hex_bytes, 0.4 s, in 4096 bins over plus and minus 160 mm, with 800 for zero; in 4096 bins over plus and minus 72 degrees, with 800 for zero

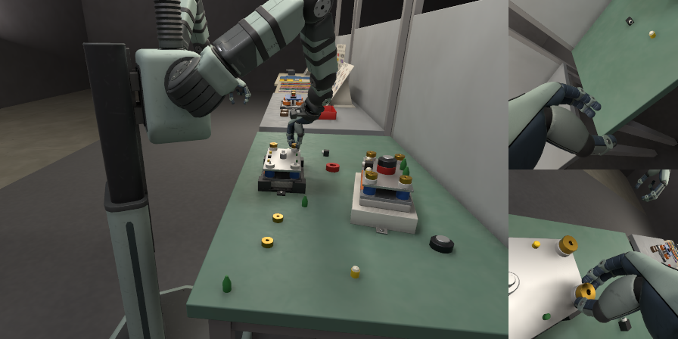R 136 308 1004, -1 100 0, -40 0 92, 18, tips 12 25 104, 21 54 105, 6 56 106, -8 34 51. L -64 232 1373, 1 100 0, -100 1 -3, 37, tips 12 -15 105, 20 -64 105, 5 -64 105, -8 -34 55. Base. Camera 1248, 0 37 93, 100 -1 0

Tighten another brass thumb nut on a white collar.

80C7FE7FF80B7FFD0DF467F27B182880282B8147FE8278168008077E280080080080080080089C800800800800800800800800800800800800800800800
